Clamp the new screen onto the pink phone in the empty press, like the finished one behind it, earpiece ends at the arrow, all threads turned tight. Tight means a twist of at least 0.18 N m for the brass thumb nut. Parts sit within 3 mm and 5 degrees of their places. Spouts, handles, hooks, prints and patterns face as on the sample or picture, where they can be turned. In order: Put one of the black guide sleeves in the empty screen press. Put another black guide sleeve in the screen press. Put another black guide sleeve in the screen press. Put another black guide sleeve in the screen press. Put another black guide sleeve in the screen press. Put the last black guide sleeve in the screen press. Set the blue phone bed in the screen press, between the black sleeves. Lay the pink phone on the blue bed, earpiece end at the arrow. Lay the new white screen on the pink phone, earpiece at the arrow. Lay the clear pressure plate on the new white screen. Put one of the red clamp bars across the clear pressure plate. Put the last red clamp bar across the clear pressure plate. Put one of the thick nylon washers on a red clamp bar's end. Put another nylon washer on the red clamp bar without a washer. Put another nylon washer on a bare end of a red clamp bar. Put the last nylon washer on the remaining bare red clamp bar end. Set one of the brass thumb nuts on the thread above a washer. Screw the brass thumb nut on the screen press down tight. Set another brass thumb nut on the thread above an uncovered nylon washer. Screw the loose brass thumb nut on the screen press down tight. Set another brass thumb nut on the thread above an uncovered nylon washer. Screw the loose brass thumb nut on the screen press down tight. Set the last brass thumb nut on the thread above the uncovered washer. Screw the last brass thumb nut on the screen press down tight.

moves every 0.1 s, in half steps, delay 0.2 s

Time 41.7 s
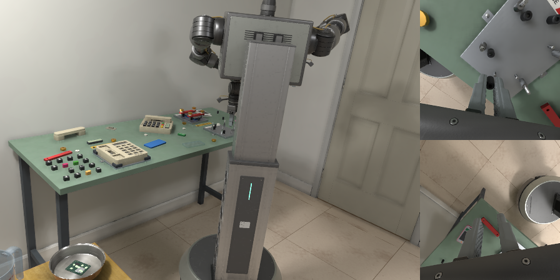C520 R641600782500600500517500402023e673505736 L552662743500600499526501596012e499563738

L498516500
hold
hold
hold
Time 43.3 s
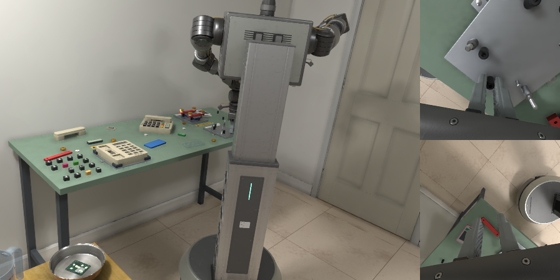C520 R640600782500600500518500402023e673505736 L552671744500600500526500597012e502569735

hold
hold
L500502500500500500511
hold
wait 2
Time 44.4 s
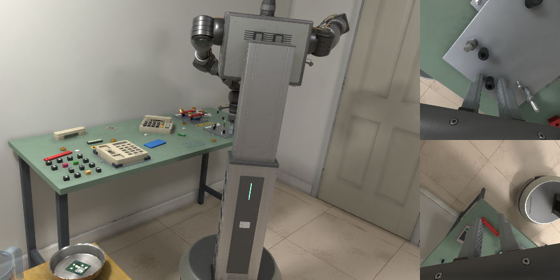C520 R641600782500600500517500402023e673506736 L553671744500600500526500597023e502569735

R563566432500514500500 L472426498500514500500
R585588412500520500500 L436408495500530500500e422430526
R591596402500520500510e597570431 L398398493500548500500e390414522
R596602397500522500500 L367394486498562500500e365404510
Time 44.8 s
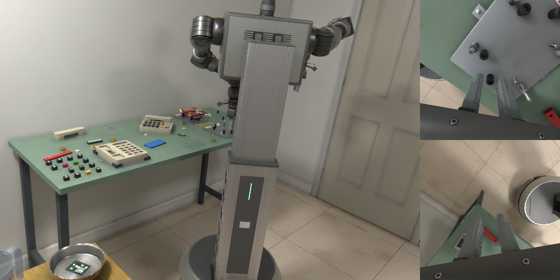C520 R649609773500600500510500401023e686513729 L549661744500600500533499595023e493560739

R594600396500522500500e589576412 L355394480498568500500e356400494
R594600396500522500500e579572407 L350394471498572502500
R596600397500522500500 L352394465498572502500
R598598397500522500500 L359402458498572500500
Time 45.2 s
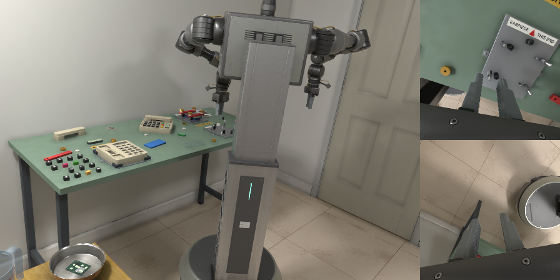C520 R668630753500600500495500400033e703528712 L523640741500600501568499573023e465541739

R598592395500522500500e553548400 L361416452498572500500
R598574395502522500500 L360444446498574502500
R596548397502522500500 L362472442498572502500
R596524397500522500500 L364490434498572500500
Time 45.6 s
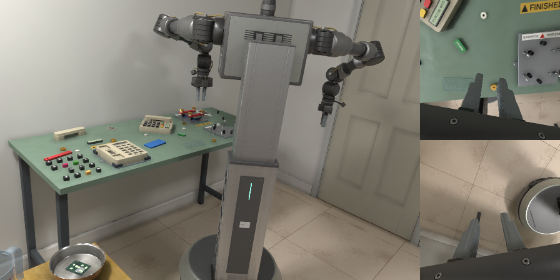C520 R688649732500600499480499402033e714537693 L496621733501600501595499532023e438526724

R594508398500522500500 L369498430500572500500e387494364
R589502404500520500500 L371500423500572500500
R578500417500518500500 L377500419500570500500
R554500442500512500500 L386502418500568502500
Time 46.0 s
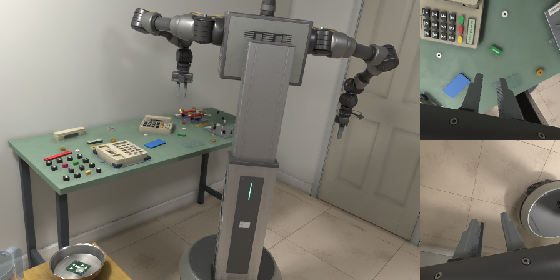C520 R706654712500600500465500406033e721535674 L469619720500600500599500483023e415525697

R530500468 L401502425500562502500
R511500487500502500500 L430502445500544502500
R504500498 L460500469498526500500
L485500489
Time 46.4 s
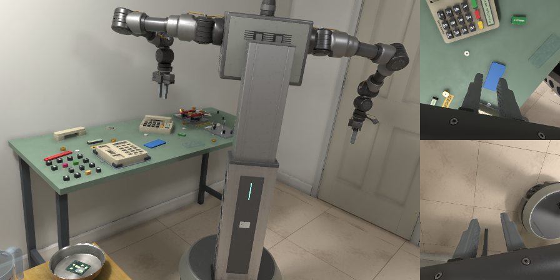C520 R716654701499600500459500409033e722533666 L448619704500600500583500444023e405527667

hold
hold
L500500500
hold
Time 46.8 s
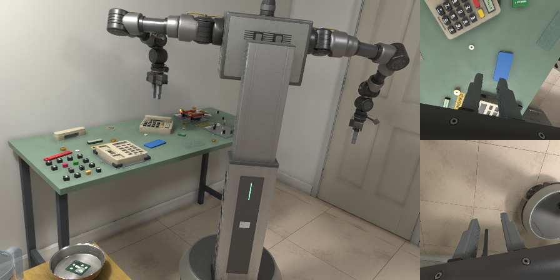C520 R716654701499600500459500409033e722533666 L445619702500600500578499437023e404527664

hold
hold
B501500504
B502500512
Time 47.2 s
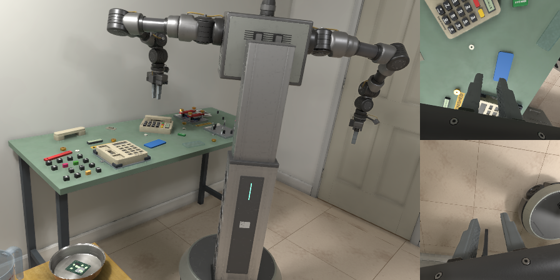C520 R716654701500600500459500409033e722533666 L444619702500600500578499438023e404527664

B503500521
R498500502 L498500500 B505500530
B506500538
L498500500 B507500545
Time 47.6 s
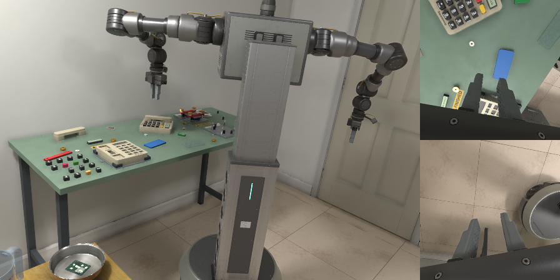C520 R714654709499600500463500407033e720533676 L442619698500600500581500441023e403527656

R498500502 B508500552
L498500498 B510501559
B510501564
R498498501 B511501569
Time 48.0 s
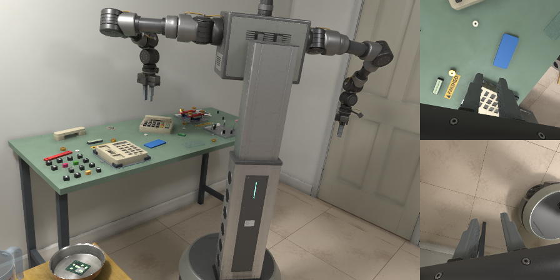C520 R701654733499600500476500403033e711533704 L434619683500600500588500453023e401527634

B512501573
B513501577
R499500502 B513501578
L501500498 B513501582
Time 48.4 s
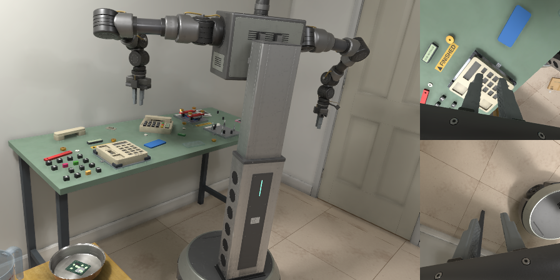C520 R676654765499600500498500400033e692533739 L426619658500600500596500473023e405527604

B513501584
B513501583
B513501581
B513501580
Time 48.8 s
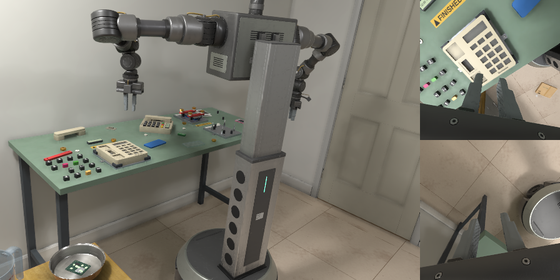C520 R640654794499600500522500403033e662533774 L424619629500600500600499498023e417527571

B513501577
B512501574
B511501569
B510501563
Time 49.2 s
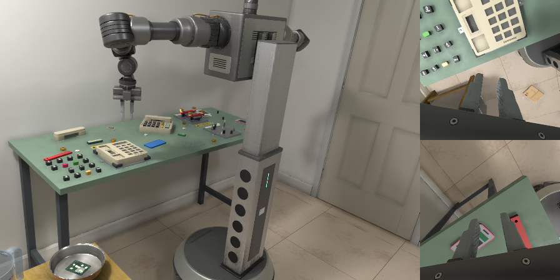C520 R599654813500600500545500411033e625533798 L428619602501600500598499521023e435527543

B509501557
R502500499 L500500500 B508501551
B507501544
R504500500 B506501537
